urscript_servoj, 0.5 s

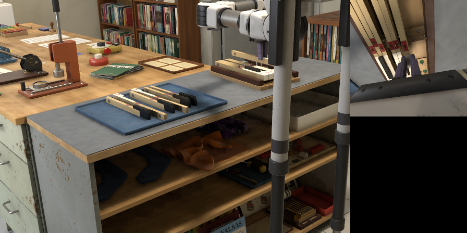R joints -4 92 91 88 88 88 102, 674 -368 97, 0 -1 -100, -11 -99 1, 12. Torso joints 638. Camera -723 1136 573, 76 -56 -34, -61 -79 -5
servoj([-0.0646, 1.5997, 1.5940, 1.5322, 1.5396, 1.5395, 1.7803])
rq_move(228)
set_torso([0.638])

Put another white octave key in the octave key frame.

servoj([-0.0646, 1.5929, 1.6014, 1.5341, 1.5481, 1.5316, 1.7785])
rq_move(255)
